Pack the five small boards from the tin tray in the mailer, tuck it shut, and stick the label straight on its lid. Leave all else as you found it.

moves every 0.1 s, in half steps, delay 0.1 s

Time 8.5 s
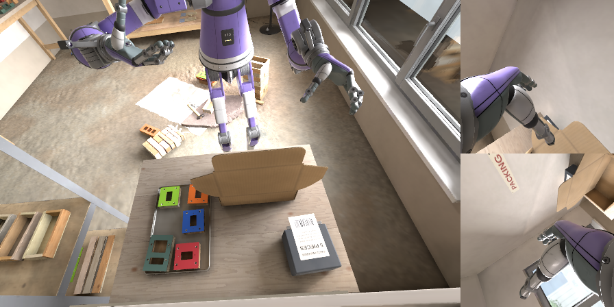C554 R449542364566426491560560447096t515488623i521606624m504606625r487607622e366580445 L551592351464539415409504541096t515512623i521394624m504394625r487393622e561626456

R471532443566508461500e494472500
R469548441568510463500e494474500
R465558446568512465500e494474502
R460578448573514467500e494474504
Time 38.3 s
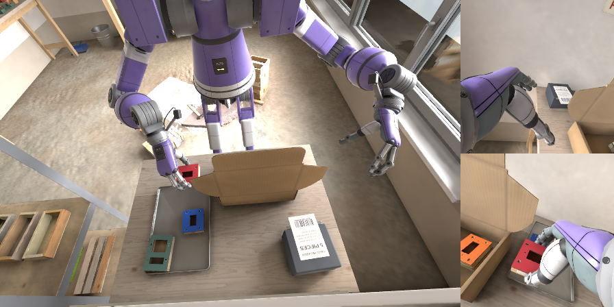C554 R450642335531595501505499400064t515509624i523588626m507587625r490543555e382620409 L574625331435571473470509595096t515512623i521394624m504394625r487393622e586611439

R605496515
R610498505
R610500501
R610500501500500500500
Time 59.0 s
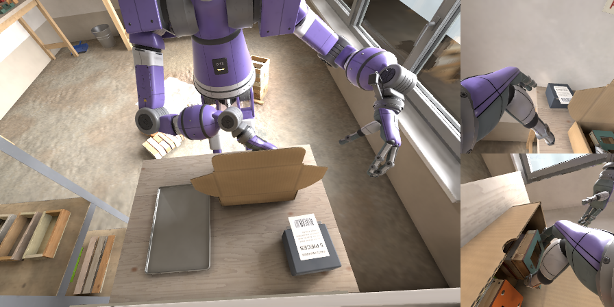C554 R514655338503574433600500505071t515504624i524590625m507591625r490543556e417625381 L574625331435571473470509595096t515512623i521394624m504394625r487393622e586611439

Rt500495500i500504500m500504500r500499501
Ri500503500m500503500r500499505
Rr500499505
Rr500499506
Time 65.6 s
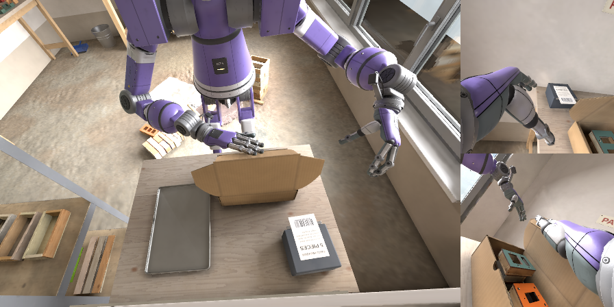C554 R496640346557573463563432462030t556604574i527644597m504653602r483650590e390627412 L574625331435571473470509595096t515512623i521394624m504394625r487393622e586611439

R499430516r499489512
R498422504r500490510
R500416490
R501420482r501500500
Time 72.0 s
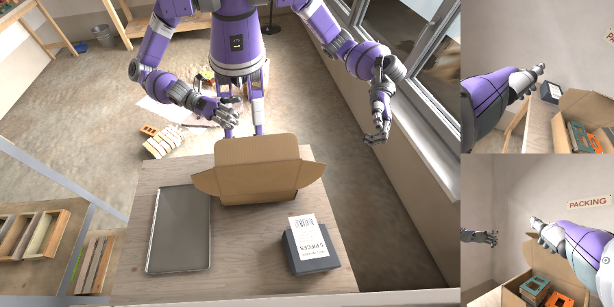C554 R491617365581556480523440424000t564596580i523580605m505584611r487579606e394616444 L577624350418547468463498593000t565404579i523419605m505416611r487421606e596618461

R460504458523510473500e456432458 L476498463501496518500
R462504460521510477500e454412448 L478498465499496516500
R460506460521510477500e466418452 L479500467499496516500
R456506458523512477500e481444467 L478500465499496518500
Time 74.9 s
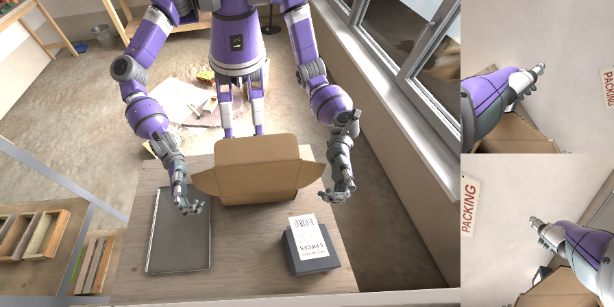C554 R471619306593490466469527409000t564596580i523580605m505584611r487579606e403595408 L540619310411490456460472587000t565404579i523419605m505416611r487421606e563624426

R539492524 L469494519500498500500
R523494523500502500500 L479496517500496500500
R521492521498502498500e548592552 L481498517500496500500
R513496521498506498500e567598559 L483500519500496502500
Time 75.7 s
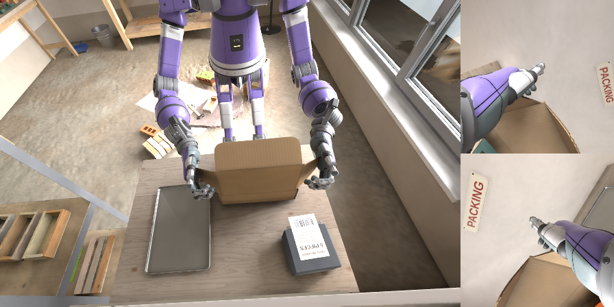C554 R479618316590491457461527412000t564596580i523580605m505584611r487579606e420625427 L531618318415491448452473583000t565404579i523419605m505416611r487421606e561630436

R537502526500526496500 L461504522498476502500e418526536
R549506526498528496500 L449506524498474502500e386524539
R551508524492524496500e616520549 L449508522492478504500e406516538
R543510522484516495500e562510537 L457512520484484503500r500503500e453510532
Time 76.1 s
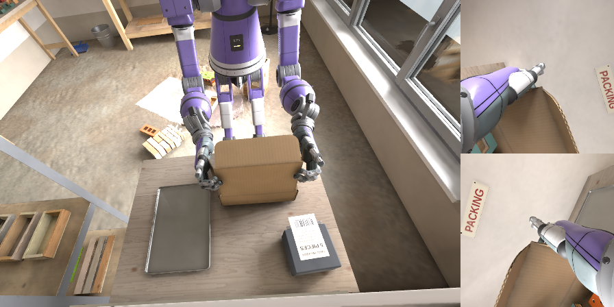C554 R485619321581490442446527420000t564596580i523580605m505584611r487580606e445635439 L524618323425490435439474575000t565404579i523419605m505416611r487419606e546635444

R529510521480506497500r500498500 L473516521482492501500r500504499
R515512523478502497500 L487518521480498501500
R505514522478500497500r500498500 L495520522482500501500
R503518522480498497500r500499500 L497524524482500501500r500502500
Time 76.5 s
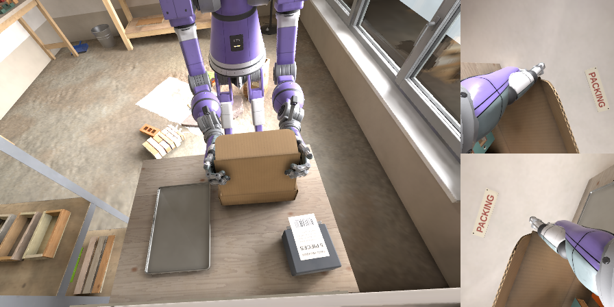C554 R489621326578481440442516420000t564596580i523580605m505584611r487578606e451637445 L520620327428481433435484574000t565404579i523419605m505416611r487422605e544637450

R501528530476498497500 L497534530478502499500
R496538538476496499500 L500544538478504499500
R492540538492488502500 L504544538492512498500
R491530530510478504500 L507534532510522496500
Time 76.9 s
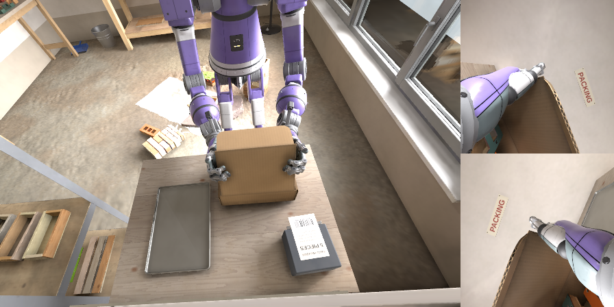C554 R488626332578473444443504418000t565596580i523580605m505584611r487578606e444637448 L520625333427473437436496577000t565404579i523419605m505416611r488422606e555636453

R491520522522474507500 L509524524524526495500t499500500
R491512516524474509500 L509516516526524495500r499501500
R494504510516482507500r499500499 L506508508518516497500r498500500
hold
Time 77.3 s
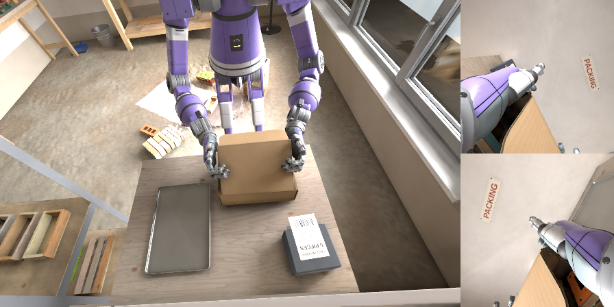C554 R487631337589483457459512410000t565596580i523580605m505584611r487578606e426635448 L521630339416483449450488586000t564404579i523419605m505416611r487423606e571632454

R500500500r499500499 L502504502
L502504502502500500500
R500500500502500502500 L506502500502500498500r499499500
R500500498506494510500r499500500 L530494499500500494500
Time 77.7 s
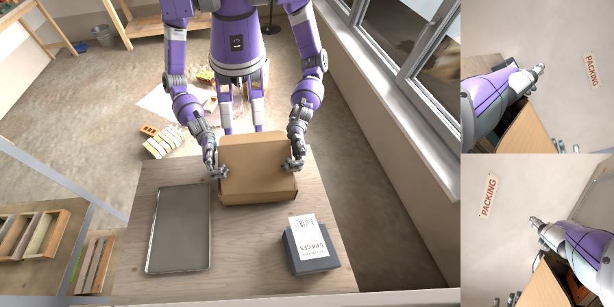C554 R487631338589484458460513409000t565596580i523580605m505584611r487578605e423633446 L521630339415484450451487586000t564404579i523419605m505416611r487423606e575630453

R502502498509486522500 L558482503501500488500
R504502496511482528500 L566470507499500478500
R504502496511480529500 L554468510497500472500r501500500
R502502496511480529500r500500501 L540470512495500468500
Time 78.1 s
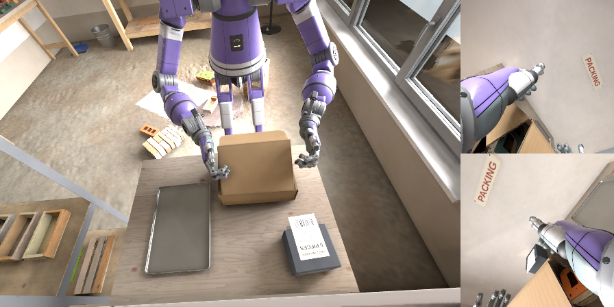C554 R488632337594501467467513406000t565596580i523580605m505584611r486578605e414629441 L532627340414495450450493587000t564404579i523419605m505416611r486422606e583626455

R502502496511480528500 L527472513495502466500
R504502496511482530500 L519472515497502466500
R506502496509482530500e457422436 L513472517497502466500
R508502496509480528500 L509474516495502466500
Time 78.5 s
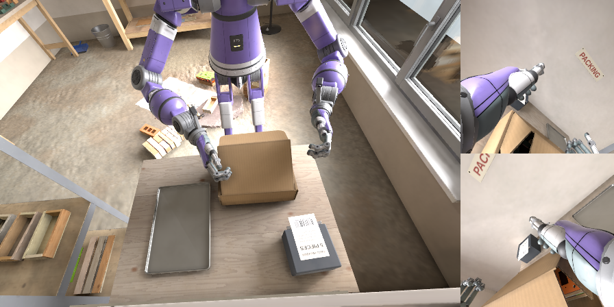C554 R489633337595524481477514404000t565596580i523580605m505584611r486578606e403616429 L537622343414515451451507587000t564404579i523419605m505416611r487422606e591621458

R506502496509480528500 L509474516496502464500
R508504496509480530500r501500500 L507476514498500464500
R510506498507480530500 L503474516498500464500
R512506499505480530500 L499476514495502466500
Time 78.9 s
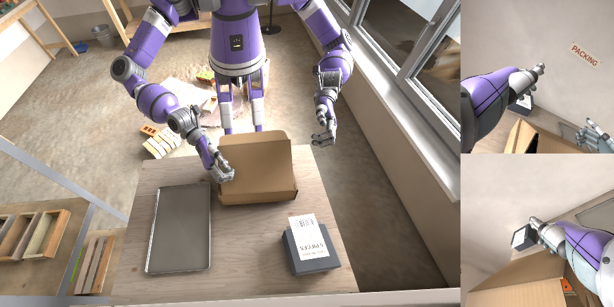C554 R490634337590544496488516402000t565596580i523580605m505584611r487578606e397599416 L539617347421536451456522587000t564404579i523419605m505416611r487422606e595617459

R514506499505478530500 L495476512495502466500
R518508499503478528500r499500500 L488476509497502466500
R518508501501478528500 L480476507497502466500
R520510501499478528500 L470478505497502466500
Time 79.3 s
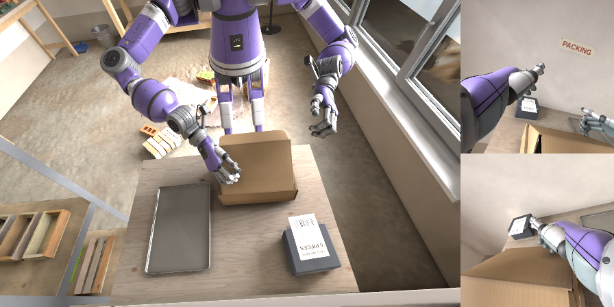C554 R493636337578562510500516401000t565596580i523580605m505584611r487579605e400587406 L538612349432553450464534587000t564404579i523419605m505416611r487422606e598614458

R522512501497478528500 L460478500495502466500
R524512501497476528500 L450478496495502466500
R524512503499478526500 L446480494497500468500
R516508503499486516500 L464488496499500480500
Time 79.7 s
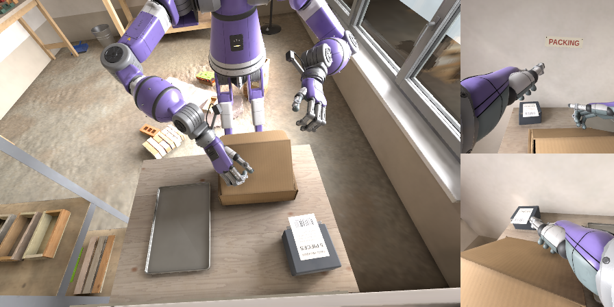C554 R496638337561577520513515402000t565596580i523580605m505584611r487579605e406582399 L529608349446568450475544586000t564404579i523419605m505416611r487422606e596615450

Rr500499501
hold
hold
L500500500
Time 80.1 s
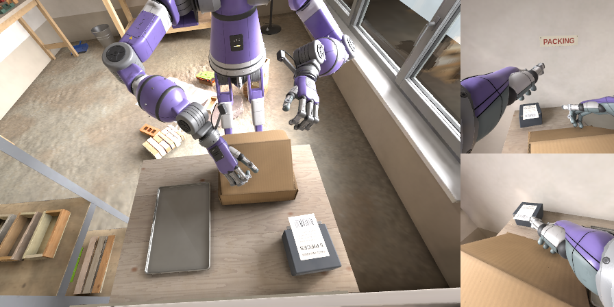C554 R497639337556580522516515403000t565596580i523580605m505584611r487579605e409580397 L526607349450570449477546586000t564404579i523419605m505416611r487422606e593616445

Rr500499502 Lt502502501i500500502
Lt511519513i500495511m500497503r500503499
Lt508549532i500486519m501494507r501518492
Lt482577542i501477515m501484512r502531477
Lt447586531i501482507m502483511r503530470
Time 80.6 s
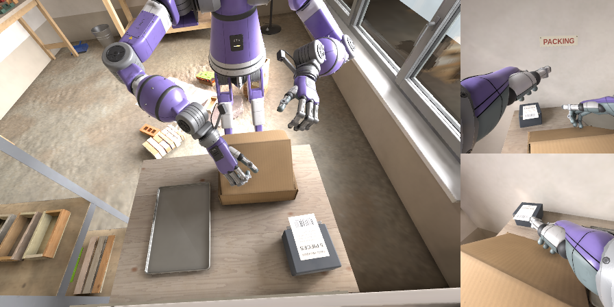C554 R497639337556580522516515403000t565596580i523580605m505584611r487578606e409580397 L526607349450570449477546586000t574424593i523412617m505413614r487428604e593616445

Lt449560514i500492501m501489506r502519471
Rr499500501 Lt468532500i500499500m501494502
Lt488513497
Lt492505498m500498500r500501497
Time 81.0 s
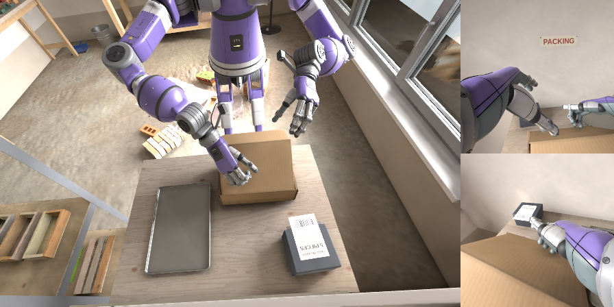C554 R497639337556580522516515402000t565596580i523580605m505584611r487578606e409580397 L526608349450570449477546586096t523507625i524394624m506396625r490459569e593616445

Lt494499500i500501500m500501500
L492502504498500494500t496492501i500505500m500507500
Rr500500501 L480506507499500486500t499486501i500509500m500512500
L472510509499502482500t500486501m500512500
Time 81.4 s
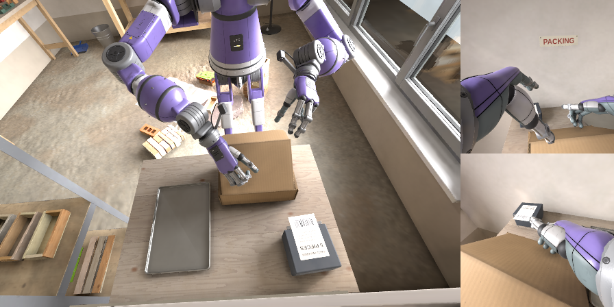C554 R497639337556580522516515402000t565596580i523580605m505584611r486578606e409580397 L526608349451571449478546586094t515509624i523402627m506397625r490460566e592616444

L472510509499502480500t500489500i500504498m500512500
L473510511499500480500t500489500i500506499m500512500
L473510511497500480500t500490500i500510500m500512500
L470510511497502480500t500496500i500511500m500505500
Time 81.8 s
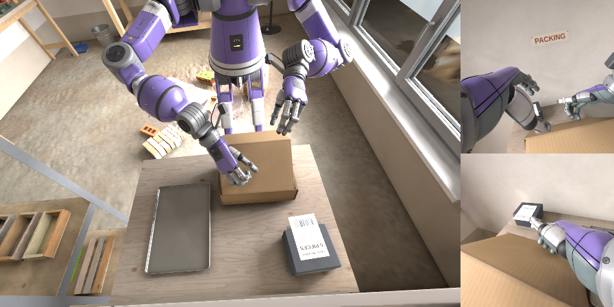C554 R497639337556580522516515403000t565596580i523580605m505584611r487578606e409580397 L521610351461577449485550585066t515492625i523410626m506413625r490460566e588618441

L472512511499502482500t500497500i500504500m500504500e481506481
L472512511499500482500t500498500i500504500e481506481
L472512511499500480500t500495499m500504499r500499499
L472510511499502480500t500501500i501500500m500501500
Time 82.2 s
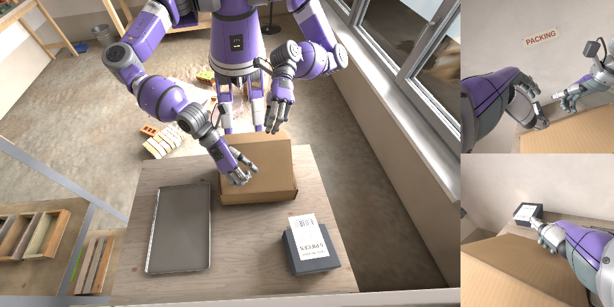C554 R497639337556580522516515402000t565596580i523580605m505584611r487578606e409580397 L515613353472580447493553585052t515487625i523419626m506420625r490460566e584620437

L472512511499502482500t499500500i500501500
L472512511499500482500t500501500r500500501
L472512511499500480500
Rr501500500 L472512511499500480500
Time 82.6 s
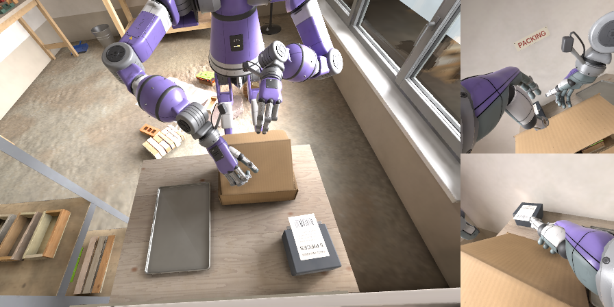C554 R497639337556580522516515402000t565596580i523580605m505584611r487578606e409580397 L509615355483583447501554584050t515486625i523421626m506421625r490459566e578622434

L472512511499502482500
L480508507499502488500
Rr500500501 L492502504498500494500
hold
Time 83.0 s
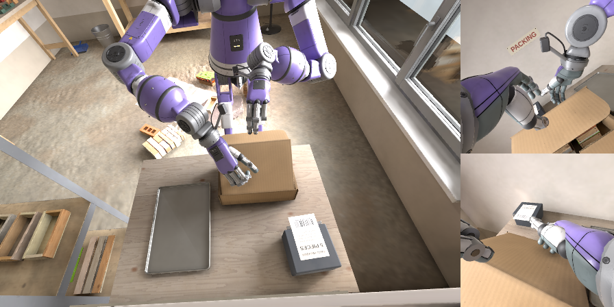C554 R497639337556580522516515403000t565596580i523580605m505584611r488579605e409580397 L504617357493584446509555583049t515485624i523421626m506421625r490459566e572623431

Rr499500501
hold
L500516496
L500536494
